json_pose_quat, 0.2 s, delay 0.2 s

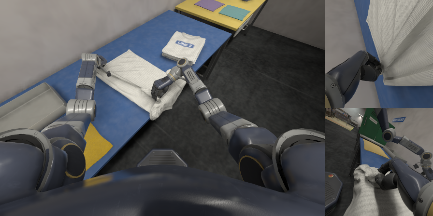R 461 29 45, -37 31 -88, -38 81 44, 0, tips 17 46 121, 22 63 127, 4 60 127, -13 52 122, -28 54 110. L 730 463 36, 18 64 -74, -92 37 10, 0, tips 15 -50 120, 20 -60 126, 3 -55 124, -13 -51 122, -27 -53 109. Base. Head 0 62. Camera 99 1 602, 47 0 -88, 0 -100 0
{"right": {"position": [0.461, 0.029, 0.045], "rotation": [0.148, 0.231, -0.941, -0.200], "gripper": 0.000, "thumb": [0.017, 0.046, 0.121], "index": [0.022, 0.063, 0.127], "middle": [0.004, 0.060, 0.127], "ring": [-0.013, 0.052, 0.122], "little": [-0.028, 0.054, 0.110]}, "left": {"position": [0.730, 0.463, 0.036], "rotation": [0.270, -0.508, 0.783, 0.236], "gripper": 0.000, "thumb": [0.015, -0.050, 0.120], "index": [0.020, -0.060, 0.126], "middle": [0.003, -0.055, 0.124], "ring": [-0.013, -0.051, 0.122], "little": [-0.027, -0.053, 0.109]}, "base": [0.000, 0.000, 0.000], "head": [0.001, 1.082]}

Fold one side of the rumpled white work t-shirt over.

{"right": {"position": [0.470, 0.024, 0.044], "rotation": [0.182, 0.230, -0.924, -0.246], "thumb": [0.021, 0.078, 0.101], "index": [0.019, 0.033, 0.113], "middle": [0.005, 0.045, 0.119], "ring": [-0.013, 0.052, 0.121]}, "left": {"position": [0.729, 0.463, 0.035], "rotation": [0.267, -0.494, 0.788, 0.253], "thumb": [0.021, -0.079, 0.101], "index": [0.020, -0.032, 0.113], "middle": [0.004, -0.043, 0.119], "ring": [-0.013, -0.050, 0.122]}, "head": [0.001, 1.080]}
